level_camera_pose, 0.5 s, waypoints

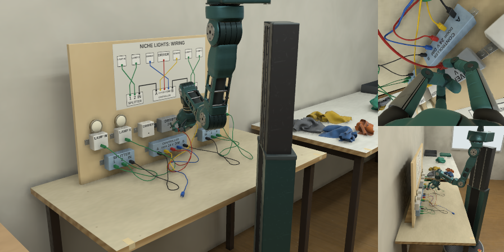R -52 564 1889, -36 73 58, -59 -66 46, 21, tips 0 29 105, 12 7 149, -12 7 149. Base. Camera 735, 0 28 96, 100 1 0
R487641722464573558441434546021t500500500i500500500m500500500 B500500500

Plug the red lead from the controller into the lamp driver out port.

R484641725464573558441434546007i482489488m518490487
